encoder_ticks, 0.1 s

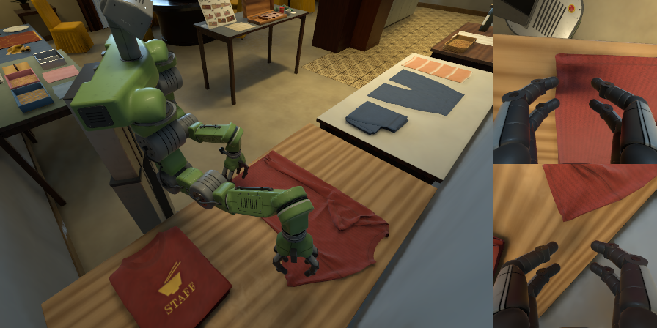R joints 48 5 88 32 57 -147 33, 411 -581 1002, 11 -18 -98, 91 -37 17, 45, tips 19 -31 147, 18 31 147, -18 31 147, -18 -31 147. L joints -51 -29 88 55 63 -151 -34, 317 -97 870, 0 0 -100, 84 54 0, 45, tips 18 30 147, 18 -31 147, -18 -31 147, -18 30 147. Torso joints 647. Base. Camera 226 -817 1694, 14 69 -71, 98 -21 -2
2597,2101,3044,2410,2696,377,2420,45,19,-31,147,18,31,147,-18,31,147,-18,-31,147,1464,1723,3047,2673,2759,329,1665,45,18,30,147,18,-31,147,-18,-31,147,-18,30,147,647,0,0,2048

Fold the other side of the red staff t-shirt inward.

2601,2103,3041,2410,2697,379,2416,45,19,-31,147,18,31,147,-18,31,147,-18,-31,147,1459,1725,3047,2669,2758,329,1669,45,18,30,147,18,-31,147,-18,-31,147,-18,31,147,647,0,0,2048
